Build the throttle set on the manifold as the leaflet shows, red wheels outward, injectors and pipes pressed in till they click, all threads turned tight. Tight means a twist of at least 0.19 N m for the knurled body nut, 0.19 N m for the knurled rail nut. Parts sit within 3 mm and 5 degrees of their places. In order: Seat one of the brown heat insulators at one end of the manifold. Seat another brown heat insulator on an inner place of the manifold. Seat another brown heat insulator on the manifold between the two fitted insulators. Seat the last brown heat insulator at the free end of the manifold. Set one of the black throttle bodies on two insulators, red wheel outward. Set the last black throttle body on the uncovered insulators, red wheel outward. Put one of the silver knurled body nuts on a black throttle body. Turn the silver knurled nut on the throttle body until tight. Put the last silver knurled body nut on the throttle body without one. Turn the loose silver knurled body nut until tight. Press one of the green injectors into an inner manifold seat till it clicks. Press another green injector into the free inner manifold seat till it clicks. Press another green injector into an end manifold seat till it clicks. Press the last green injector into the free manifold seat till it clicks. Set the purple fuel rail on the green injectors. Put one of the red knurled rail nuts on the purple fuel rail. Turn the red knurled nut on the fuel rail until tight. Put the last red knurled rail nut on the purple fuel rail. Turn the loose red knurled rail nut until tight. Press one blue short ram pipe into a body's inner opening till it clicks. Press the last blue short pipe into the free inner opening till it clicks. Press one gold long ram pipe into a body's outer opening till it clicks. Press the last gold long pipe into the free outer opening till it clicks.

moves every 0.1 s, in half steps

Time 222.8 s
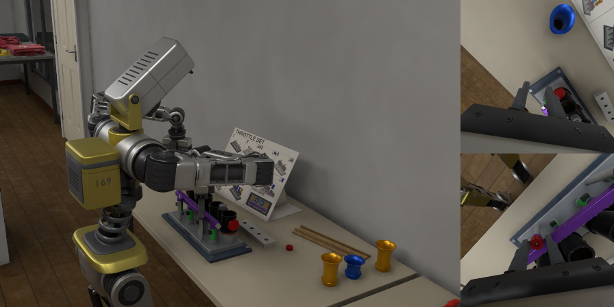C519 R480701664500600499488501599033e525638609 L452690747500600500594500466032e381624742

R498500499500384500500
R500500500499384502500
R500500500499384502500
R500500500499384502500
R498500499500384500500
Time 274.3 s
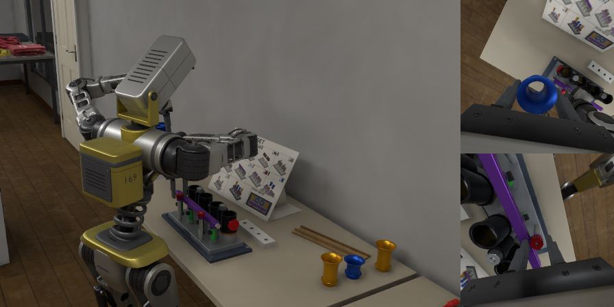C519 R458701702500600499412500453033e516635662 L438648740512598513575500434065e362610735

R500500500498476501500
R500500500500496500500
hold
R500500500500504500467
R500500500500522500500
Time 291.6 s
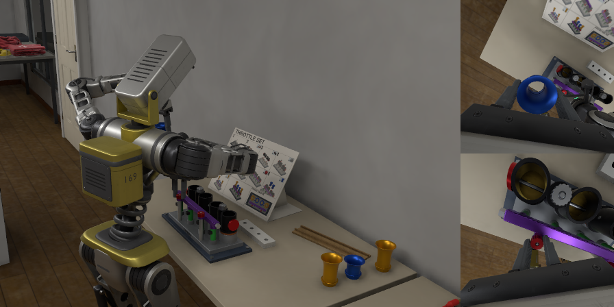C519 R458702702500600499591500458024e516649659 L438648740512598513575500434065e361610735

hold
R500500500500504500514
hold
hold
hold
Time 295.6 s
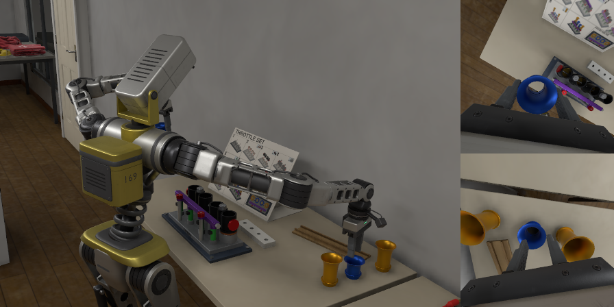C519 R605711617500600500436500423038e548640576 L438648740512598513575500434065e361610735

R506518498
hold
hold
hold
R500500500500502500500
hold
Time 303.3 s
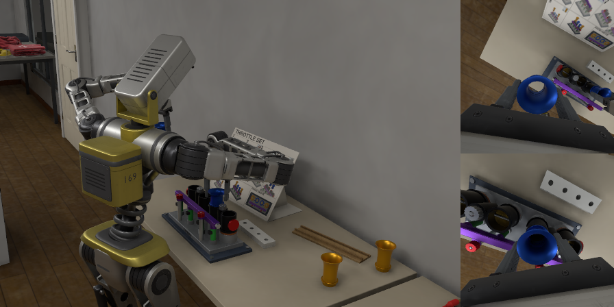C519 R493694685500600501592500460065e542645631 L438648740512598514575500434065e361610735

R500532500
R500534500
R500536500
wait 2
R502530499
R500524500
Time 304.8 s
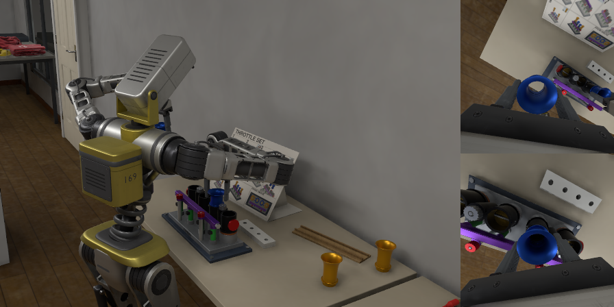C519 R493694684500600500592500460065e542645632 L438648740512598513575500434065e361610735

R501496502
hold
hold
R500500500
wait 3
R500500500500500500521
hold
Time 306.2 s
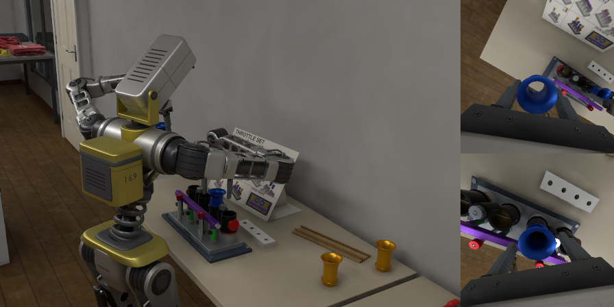C519 R493690684500600500591500460086e542644632 L438648740512598513575500434065e361610735

R529440479500520500500
R551444458500532500500e534454443
R571464441500538500500e538452417
R580484434500538500500
R585496430500538500500
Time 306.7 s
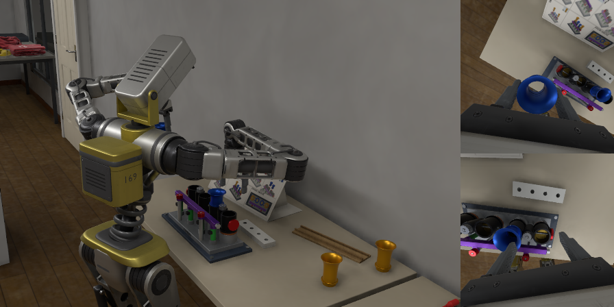C519 R510680671500600501575501434086e550635615 L438648740512598513575500434065e361610735

R585500430500536500500
R585504430499536498500
R585506430497534500500
R585508430500534500500
R585512430500534500500
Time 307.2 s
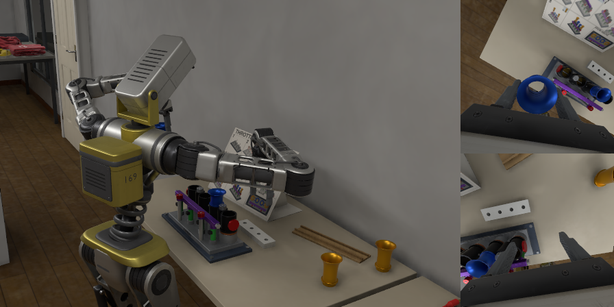C519 R533681652500600501549501413086e550633584 L438648740512598513575500434065e361610735

R583514431500534500500
R583514431499534498500
R583516431499534498500
R583518431500534500500
R584520433500534500500
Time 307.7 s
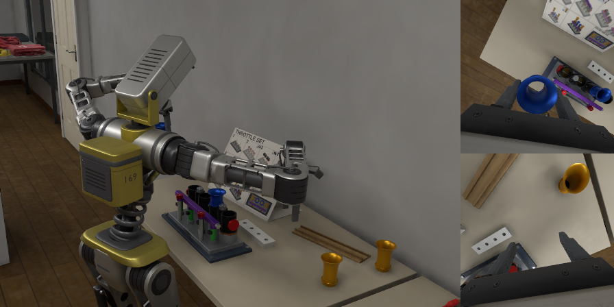C519 R556685633500600501518501402086e543630563 L438648740512598513575500434065e361610735

R584524433500534500500
R582528432499532498500
R580532434499532498500
R578538435500534500500
R572544440500532500500
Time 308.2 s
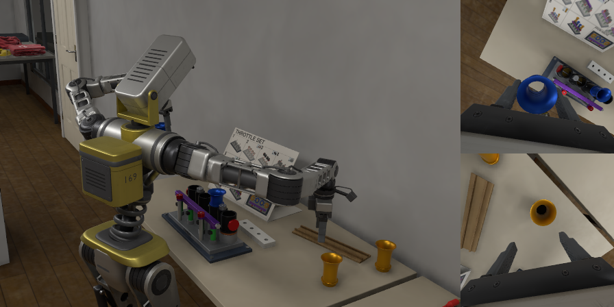C519 R578694615500600500487500401086e538628555 L438648740512598513575500434065e361610735

R558548451499526498500
R540548467499520498500
R523542484500512500500
R509530492500506500500
R502514499
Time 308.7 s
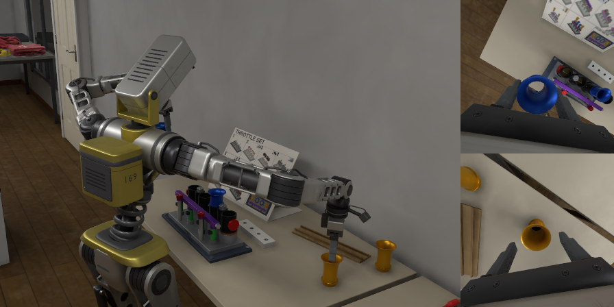C519 R586705608500600500474500403086e539630557 L438648740512598513575500434065e361610735

hold
hold
hold
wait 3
R498514504
R496530508
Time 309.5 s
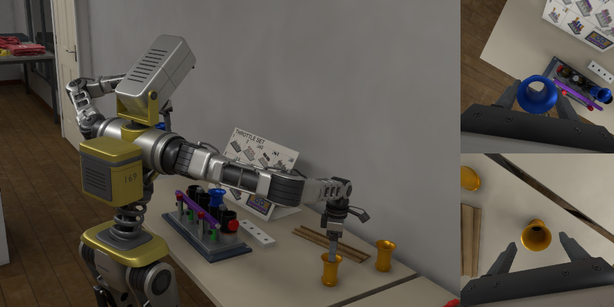C519 R585706609500600500474500403086e539630557 L438648740512598513575500434065e361610735

R498540507
R500540503
R500532500
R500522500
R499514498
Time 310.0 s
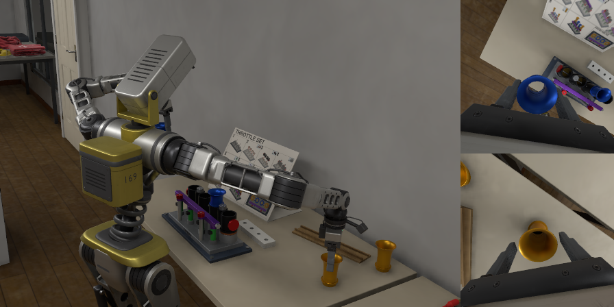C519 R585715610500600500474500403086e541633559 L438648740512598513575500434065e361610735

R499508498
R500504500
hold
hold
hold
R500500500499500498460
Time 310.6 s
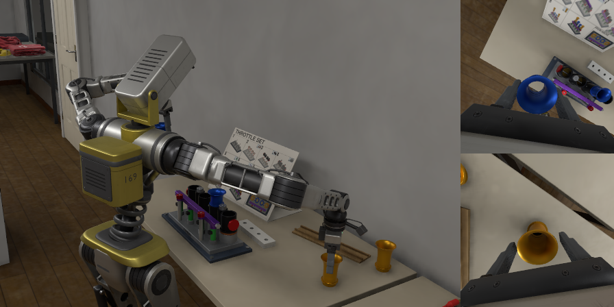C519 R585716610500600500474500403086e541633560 L438648740512598513575500434065e361610735

R500500500499500498460
R500500500500500500460
R500500500500500500490
R500488500500500500490 L506506495500504500500
R498470501500498500490 L518516485500514500500
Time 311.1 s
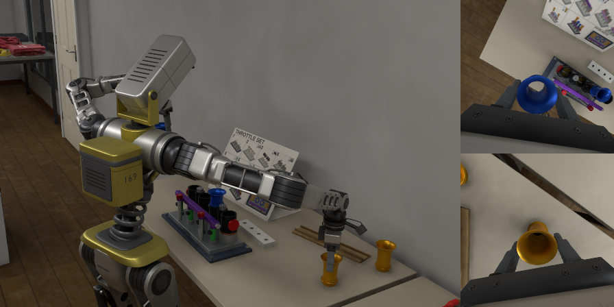C519 R585715610500600500474500403066e541633559 L439648740512598513575500434065e362610736

R490448516500494500500 L535530471500524500500
R472432539500486500500 L554544458500534500500
R459428557500482500500 L563554450500540500500
R454428564500482500500 L566556448500540500500
R453430565500482503500 L567556447499540498500e571502516
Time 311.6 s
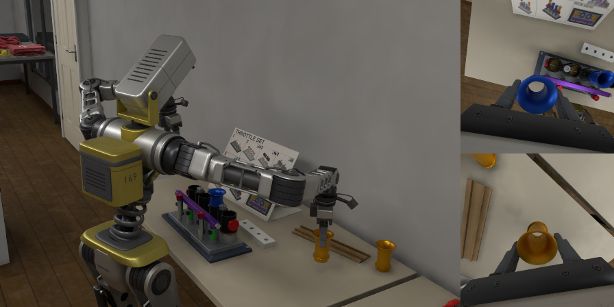C519 R577698620501600500486500401066e541631559 L453660729514599509551501414065e374610740

R453430565500482503500 L567554447499540498500e574502514
R453430565500484500500 L567554447499538498500
R454428564500484500500e521496535 L566554445500538500500
R458432559500484500500 L567552447500540500500
R463440552500486500500 L567552447499540498500
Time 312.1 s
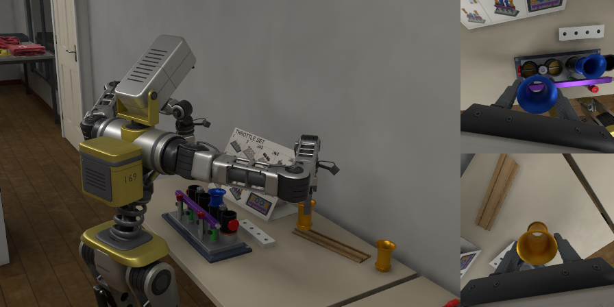C519 R565679637501600500502500400066e546630568 L471675714516599503516500401065e397613743

R469462541500488503500 L563550450499536498500
R479484528500492503500 L551548458502530499500
R489498515500494500500 L537540469502522499500
R495500507 L522532482499514498500
L509520492499508498500
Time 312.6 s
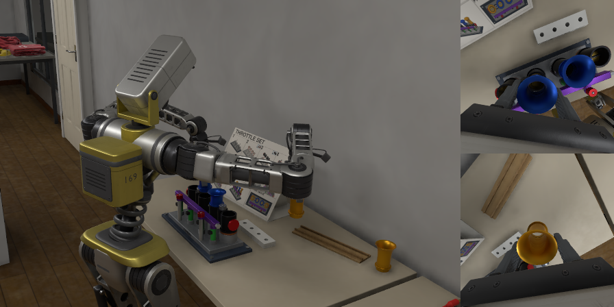C519 R560674644501600500509499400066e548631574 L483687704517599498491500400065e412620741

L503510497
hold
hold
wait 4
L498506501500500503500
L498514501501500504500
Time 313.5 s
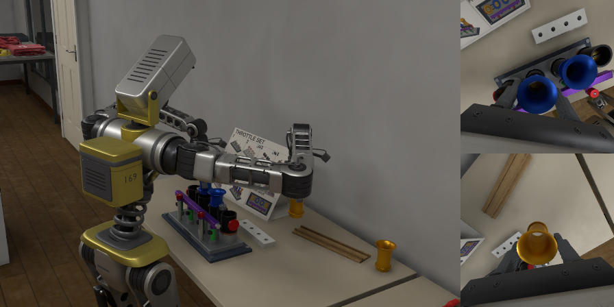C519 R560674644501600500509500400066e548631574 L483689704517599498490500401065e413621741

L498516501e510502497
L500514500e506498498
L500512500
L500512500
hold
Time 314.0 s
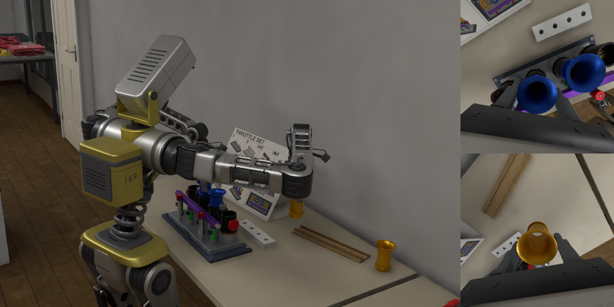C519 R560674644501600500509500400066e548631574 L483692704515599499489500401065e414622741

hold
hold
L500504500
L500510500
L499516498498500501500
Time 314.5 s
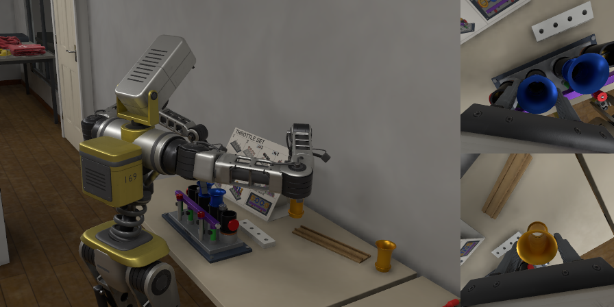C519 R560674644501600500509500400066e548631574 L483694704516599498489500401065e414622741

L500518500
L497524500
L497530500
L497536500
L497538500
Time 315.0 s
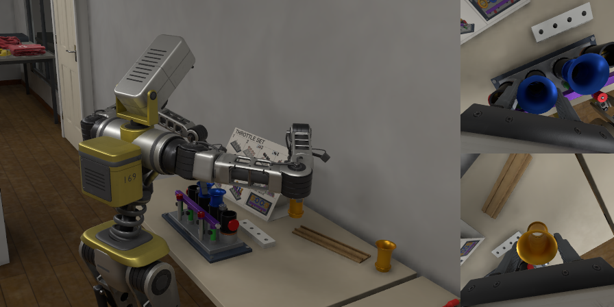C519 R559674644501600500509500400066e548630574 L483694704517599498490500401065e414623741

L498538501
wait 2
L497532500
L497526500
L497520500
L498516501
L498514501
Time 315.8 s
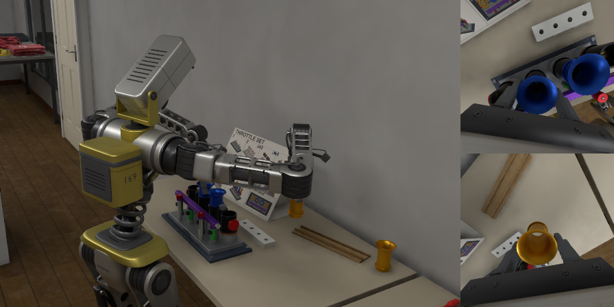C519 R560674644501600500509500400066e548631574 L483694704516599499490500401065e414623741

hold
hold
L498504501
L498496501
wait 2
L500500500500500500500
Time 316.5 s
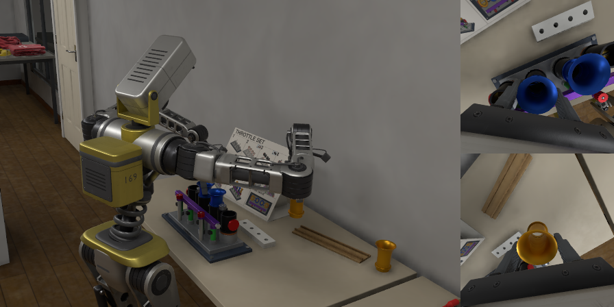C519 R560674644501600500509500400066e548631574 L483694704516599499490501401065e415623741

hold
hold
hold
L498500501500500500515
hold
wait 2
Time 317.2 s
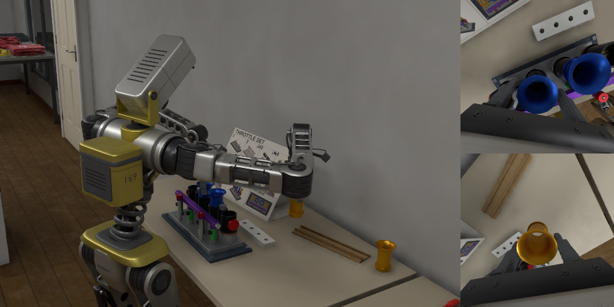C519 R560674644501600500509500400066e548631574 L483694704516599499490501401080e414623741

R498500501 L502498499
R493492514501496502500 L500482500498500501500
R485482528503492500500 L498460501
R469476554503486497500 L485440513498492501500
R455476577506482498500 L468426527498482504500
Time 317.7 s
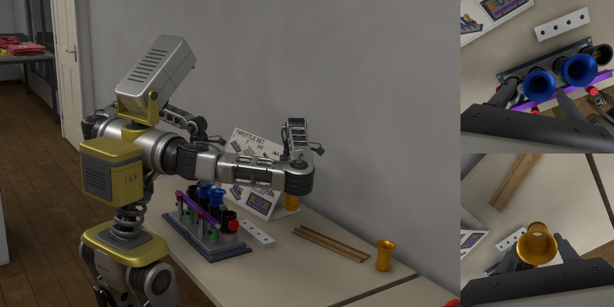C519 R555670653501600502517502401066e550631580 L481684705514599499494500400080e412619741

R446478589507480496500 L448432543501474507500
R445482590507478496500 L431446555501468507500
R442488590507478496500 L424454558499466508500
R441492588507480496500 L423454561499468508500
R439494587507482496500 L423454561498470507500e417482494
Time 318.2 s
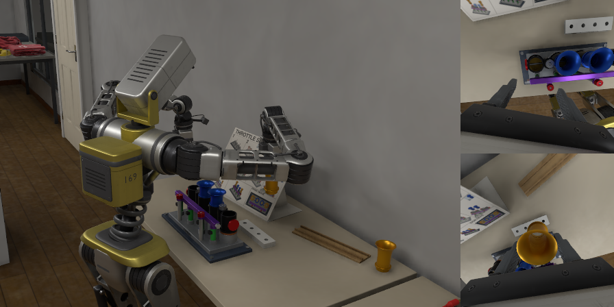C519 R539666677503600509536507407066e552631602 L462670721508600502523500403080e392612743

R438494585506482498500 L425454560498470507500
R434496583505482496500 L424452558496470508500
R432498580505484496500e479488585 L426450559496470508500
R430500579505484496500 L433454553498472507500
R428500576503482497500 L443464544499476506500
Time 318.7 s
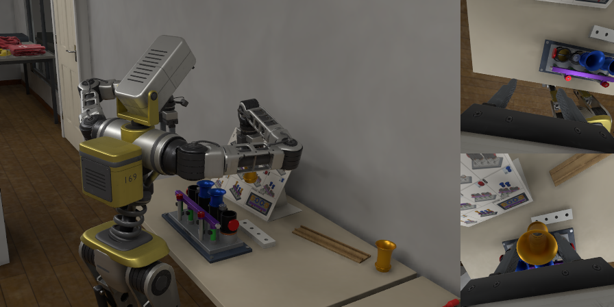C519 R521665699505599513550509414066e547629626 L443657736502600500548499412080e371611739

R422500572502482499500 L457482533498482504500
R421500568500484497500 L472498523498486504500
R417502563499482498500 L486504512500492503500
R412506557497482500500
R409508550494480499500
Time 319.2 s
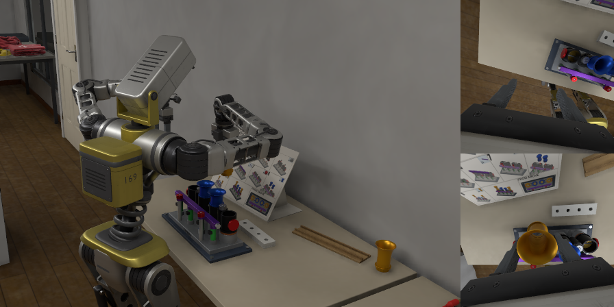C519 R498666716504599511564506424066e534628648 L438656740500600499556499417080e366612738

R406510544493480501500
R403516534491478502500
R403524524490476503500
R418536514490478503500
R440546506490482503500
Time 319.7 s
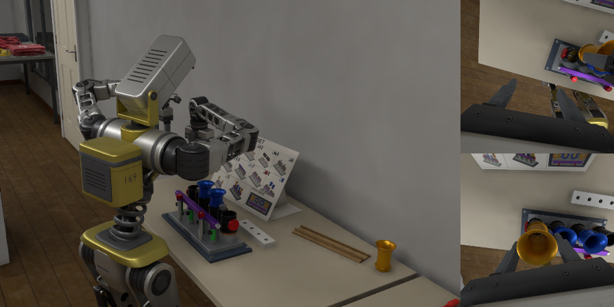C519 R474673723501600502578501438066e516629663 L438656740500600499556500417080e366612738

R466546500494488502500
R486536499497494503500
R496520498
R499508498500500500500
hold
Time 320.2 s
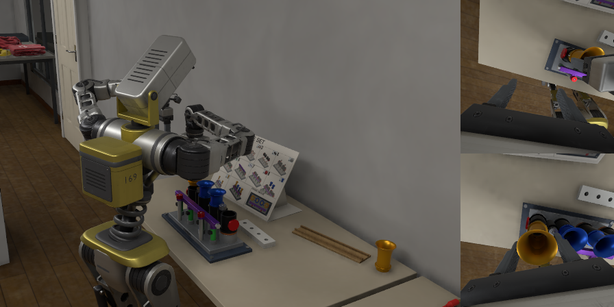C519 R471680723500600500581500441066e513633664 L438656740500600499556500417080e366612738

hold
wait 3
R502508499
R502518499
R500520497503500500500
R499516498
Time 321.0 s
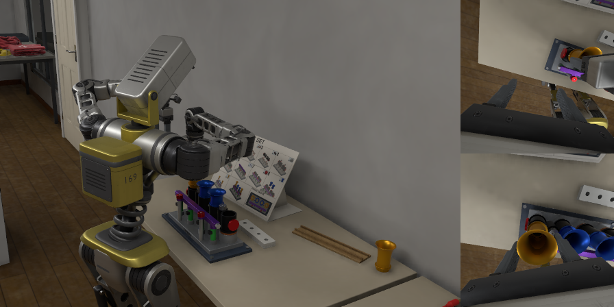C519 R471682723500600501581501441066e513634664 L438656740500600499556500417080e366612738

R500512500500500500500
R501510502
R500506500
hold
R500500500
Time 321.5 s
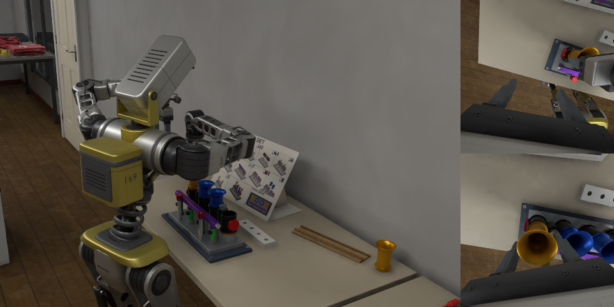C519 R471685723500600501581501441066e513635664 L438656740500600499556500417080e366612738

hold
R500502500
R500506500
R500514500
R500518500
R500520500
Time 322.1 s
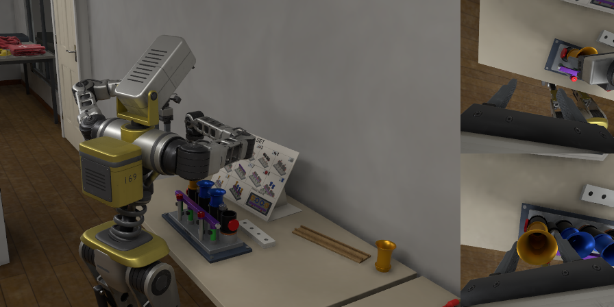C519 R471686723500600502581501441066e513636664 L438656739500600500556500417080e366612738

R500528500
R500532500
R502536499
R502538499
hold
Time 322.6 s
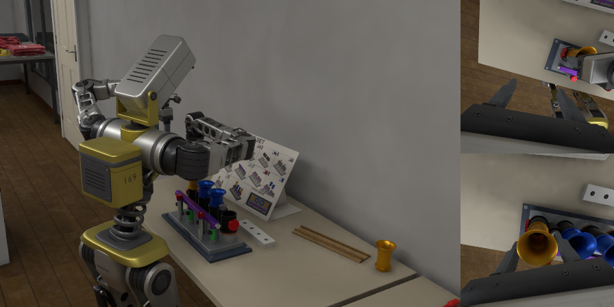C519 R471686723499600503581503441066e514636663 L438656739500600500556500417080e366612738

hold
R502532499
R502526499
R502520499
R502516499
hold
R502514499
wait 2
R502506499
R502496499
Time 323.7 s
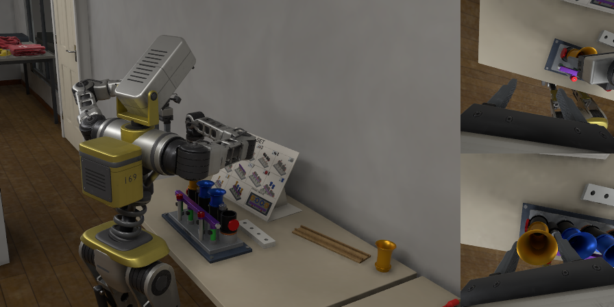C519 R471686723498600503581503441066e514636663 L438656740500600499556500417080e366612738

hold
hold
hold
hold
R500500500500500500500
hold
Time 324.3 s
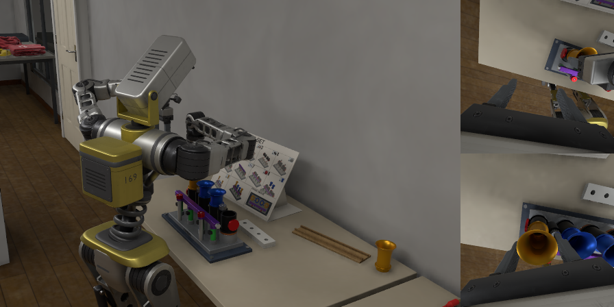C519 R471686723498600502581503441066e514636663 L438656740500600499556500417080e366612738

hold
hold
R500500500500500500520
hold
hold
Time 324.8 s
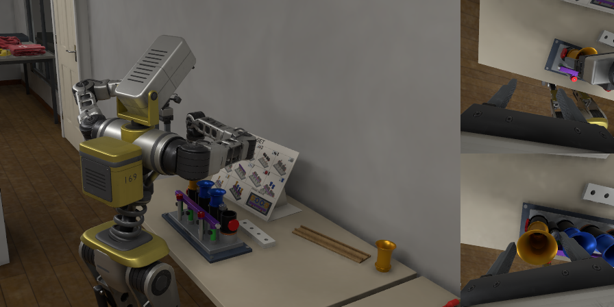C519 R471686723498600502581503441086e514636663 L438656740500600499556500417080e366612738

hold
R500500500
R500482500497500497500
R502460499
R521446491502504496500
R548442476505510493500
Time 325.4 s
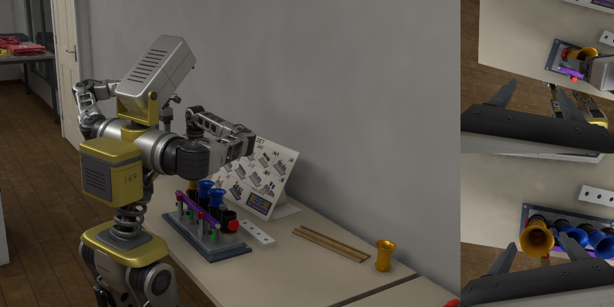C519 R472679722500600502580501440086e515632663 L438656740500600499556499417080e366612738

R573456463508514494500
R589478454508514494500
R595490452506514492500
R596496449505514493500
R594500448505514493500
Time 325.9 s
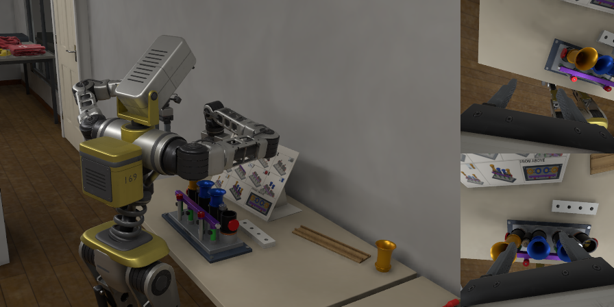C519 R496672710507599508572501430086e534629648 L438656740500600499556499417080e366612738

R596502449505512493500
R596502449505512493500
R596504449503512495500
R596506449503512495500
R596506449505512493500
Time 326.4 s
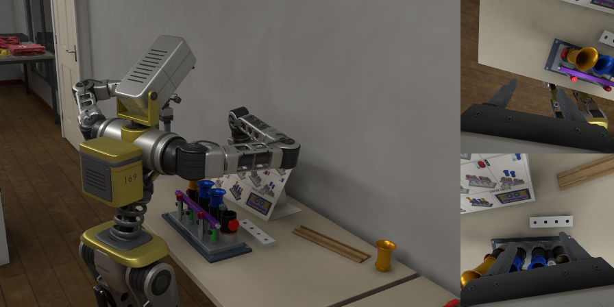C519 R522673696514598512563501422086e547630626 L438656740500600499556499417080e366612738

R596508449504512492500
R596508449504512492500
R596510449504512492500
R596510449504512492500
R594510448503512495500
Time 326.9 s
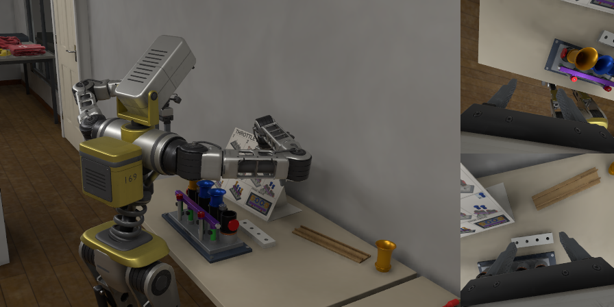C519 R548675682522597514554500416086e552631605 L438656740500600499556499417080e366612738

R594510448503512495500
R596510449504512492500
R596512449504512492500
R594512448504512492500
R596512449504512492500
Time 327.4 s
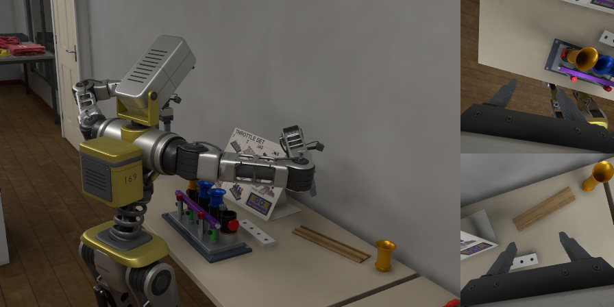C519 R574679668529595514544500410086e551632589 L438656740500600499556499417080e366612738

R594514450504512492500
R593516449504510492500
R594516448502510493500
R594518448501512492500e496498483
R593520449502512490500e497498487
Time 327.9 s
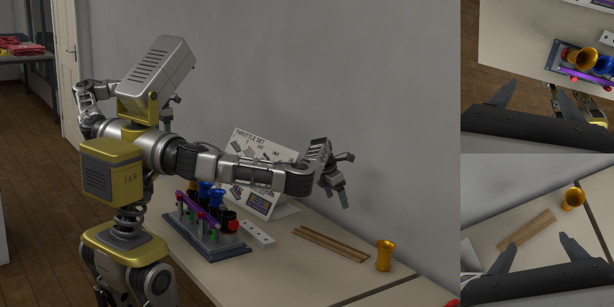C519 R599683654537592513535499406086e550633581 L438656740500600499556500417080e366612738

R594518448502512490500e499504496
R594522448502512493500e501506504
R593526452502512493500
R590530451502512490500
R588534453502512490500
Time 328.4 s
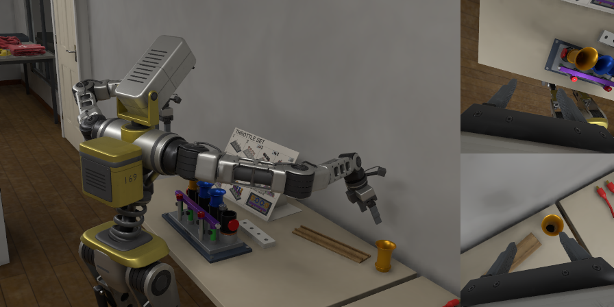C519 R625689640545589510524499403086e550635583 L438656740500600499556500417080e366612738

R578538459501510492500
R561542467502510493500
R539538481
R521532491500504497500
R507520499
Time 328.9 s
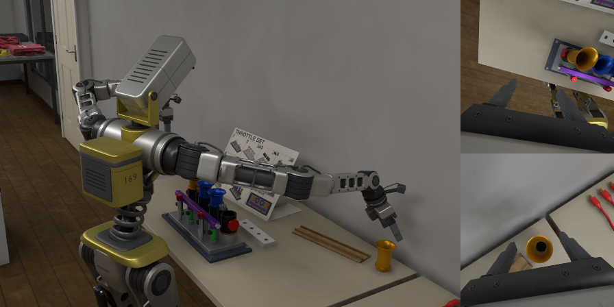C519 R639699632550586507516499401086e551640591 L438656740500600499556500417080e366612738

hold
hold
hold
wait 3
R493504501
R487508503501502502500
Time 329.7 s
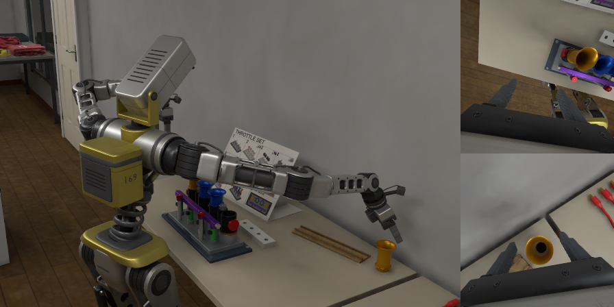C519 R639701632550586507516499401086e551640591 L438656740500600499556500417080e366612738

R490520503
R497534503
R500546503
R500550500
R500542500
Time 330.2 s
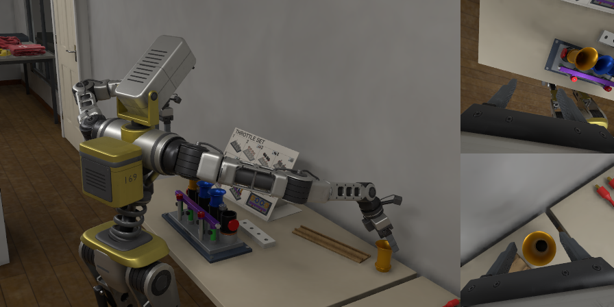C519 R637710633550586507515499401086e550644593 L438656740500600499556500417080e366612738

R500532500
R500520500
R500510500
R500502500
hold
hold
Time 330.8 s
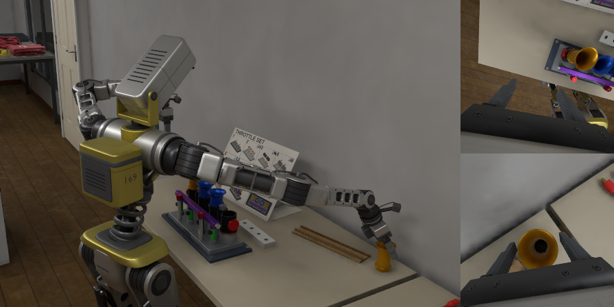C519 R637715633550586507515499401086e550646595 L438656740500600499556500417080e366612738

R500500500500500500460
R500500500500500500460
R500500500500500500460
R500500500500500500490
R498492501500498500490
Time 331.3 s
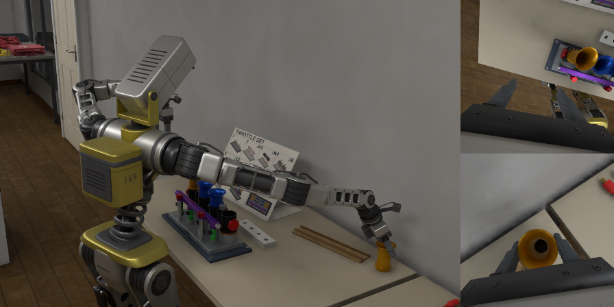C519 R637715633550586507515499401065e550646595 L438656740500600499556500417080e366612738

R496476501500492500490
R478464508500480500500
R447460518500462500500
R421462524500450500500
R405464527500448500500
